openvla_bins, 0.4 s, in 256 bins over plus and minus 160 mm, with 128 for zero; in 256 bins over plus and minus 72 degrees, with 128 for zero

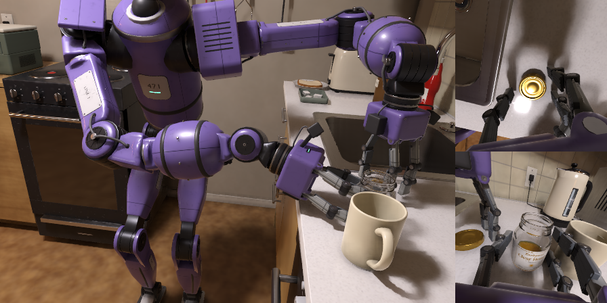R 260 88 606, 87 41 -26, -41 36 -84, 79. L 331 59 723, -5 91 42, 38 40 -83, 77. Camera 366, 5 -91 -42

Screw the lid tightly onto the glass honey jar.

128 128 128 128 128 128 110 128 128 128 128 128 128 83
